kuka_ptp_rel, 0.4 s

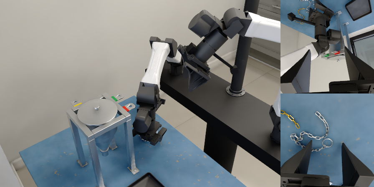R joints 35 51 66 61 91 13, 416 -46 20, 4 0 -100, -37 93 -1, 66. L joints 41 0 75 65 97 7, 344 72 331, 56 -33 -76, 52 85 1, 75. Camera 949 652 930, -45 -65 -61, -80 60 -5

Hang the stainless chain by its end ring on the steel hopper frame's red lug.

R: PTP_REL {A1 -0.06, A2 0.52, A3 0.71, A4 -1.31, A5 -0.02, A6 0.00}
